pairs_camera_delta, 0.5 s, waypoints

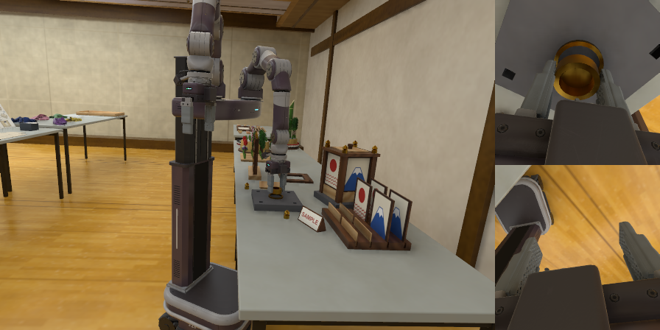R -138 -105 868, -5 97 22, -45 17 -88, 94. L 124 102 1303, -5 98 22, -89 6 -46, 50. Base. Camera 443, 5 -97 -22

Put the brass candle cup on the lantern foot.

R: position x=+1 y=+0 z=+0 | L: position x=+0 y=+9 z=-2 rotation rx=-0.1 ry=+0.0 rz=-0.1 grip=-10 | base forward=+0 left=+0 turn_left=+0.0
